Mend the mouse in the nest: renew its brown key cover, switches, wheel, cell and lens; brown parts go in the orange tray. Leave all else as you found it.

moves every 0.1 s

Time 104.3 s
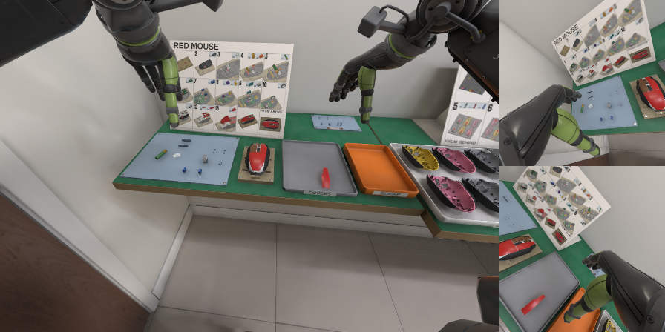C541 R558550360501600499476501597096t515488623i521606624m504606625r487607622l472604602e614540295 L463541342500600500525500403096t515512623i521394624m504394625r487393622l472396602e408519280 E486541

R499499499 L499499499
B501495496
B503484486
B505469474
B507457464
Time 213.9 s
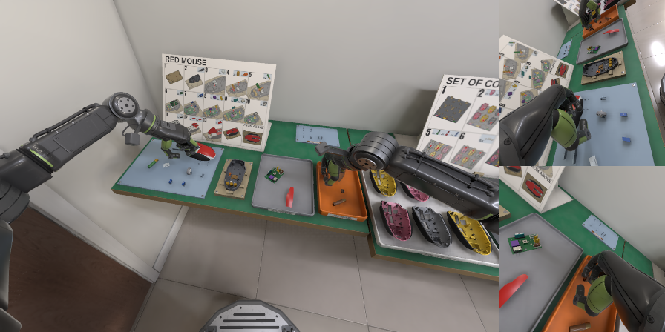C548 R558623347490599490511511599006t517532607i518563608m507543574r490540566l479539560e618575277 L446615364500600501406500466007t517469607i518437608m506457574r490460566l479461559e392567291 E500548

R463499511504518497500e466513536
R463500511503518497500
R463500511503518497500
R463500511503518497500
R464500511503518497500
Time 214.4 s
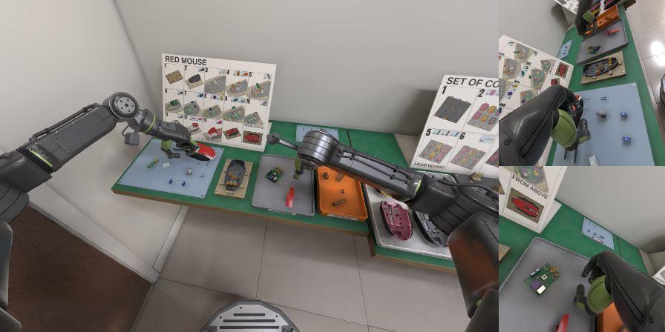C548 R538624354494600499544503590006t517532607i518563608m507543574r490540566l479539560e598581295 L446614364500600501406500466007t517469607i518437608m506457574r490460566l479461559e392567291 E500548

R470501509502515497500
R481502505501509498500
R492504502501504499500
R498508500501502500500
R500508499e498502500
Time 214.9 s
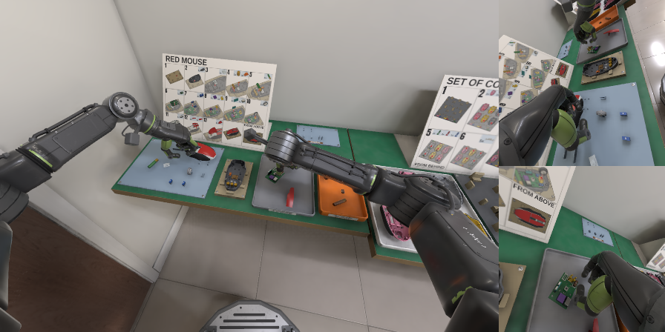C548 R529626358498600503557499582006t517532607i518563608m507543574r490540566l479539560e585585301 L446614364500600501406501466007t517469607i518437608m506457574r490460566l479461559e392567290 E500548

Re500499501
hold
hold
hold
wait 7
R501500499
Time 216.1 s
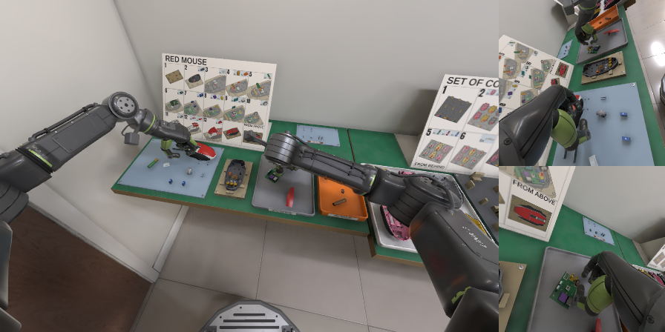C548 R529627358497600503557499582006t517532607i518563608m507543574r490540566l479539560e585584301 L446614364500600501406501466007t517469607i518437608m506457574r490460566l479461559e392567290 E500548

hold
hold
hold
R502501500501499501500
R502504501
R502506500501499501500
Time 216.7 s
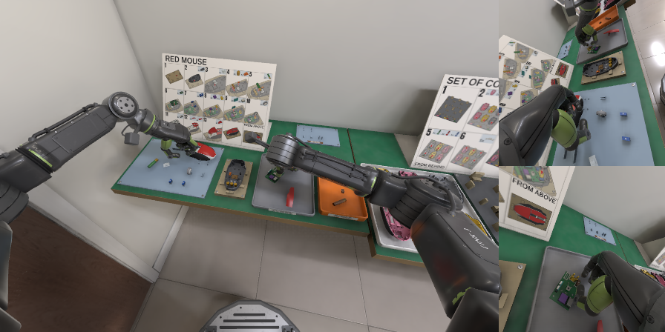C548 R529628358496600504557499582006t517532607i518563608m507543574r490540566l479539560e585585300 L446614364500600501406501466007t517469607i518437608m506457574r490460566l479461559e392567290 E500548

R501506499
R501504499
hold
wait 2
Rt500504500i500495500
hold
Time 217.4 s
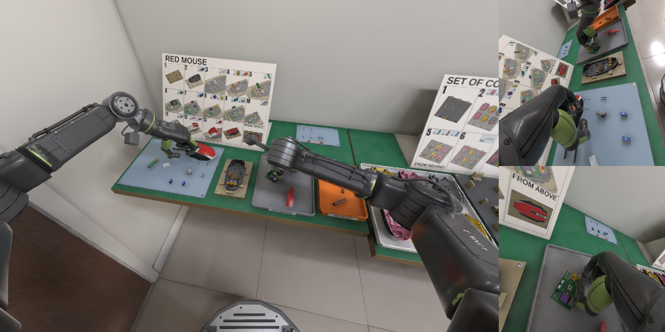C548 R529630358496600504556499583005t517532607i518562608m507543574r490540566l479539560e586586300 L446614364500600501406501466007t517469607i518437608m506457574r490460566l479461559e392567290 E500548

Rt500504500i501495500
Ri501495500
Rt500500499i500497500
Rt500499498i500498498l500500499
Rt500502497i500497497m500500497r500500497l500500497
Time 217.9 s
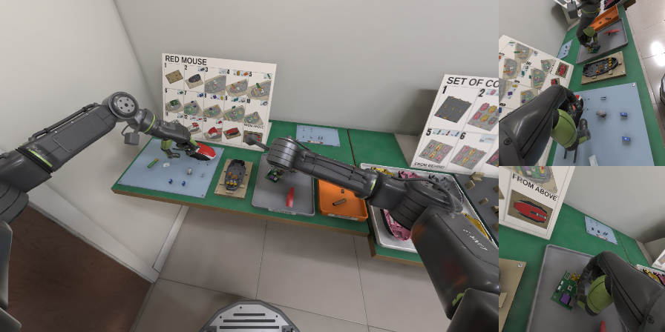C548 R529630358496600504556499583001t517534607i518557608m507543574r490540566l479539560e586586300 L446614364500600501406501466007t517469607i518437608m506457574r490460566l479461559e392567290 E500548

hold
Rt501504499i501496499m500500497
Rm500500497r500500497l501501497
Rm500500497
Rm500500497r500500497
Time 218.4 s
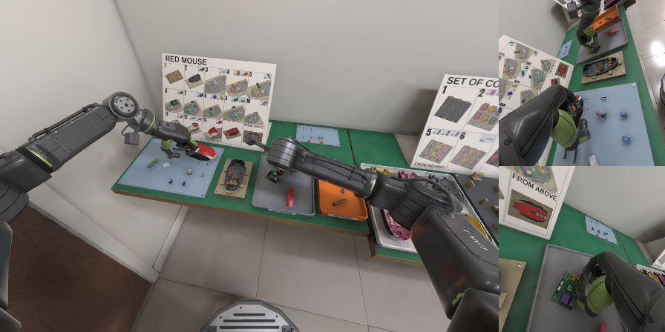C548 R529630358496600504556499583001t518534606i519557608m507543569r491540561l479540555e586586300 L446614364500600501406501466007t517469607i518437608m506457574r490460566l479461559e392567290 E500548

Rm500500497r499500497l500500498
R500497499
R500495499
R501489499m500501498r500501499l500501499
R502480498500499500500
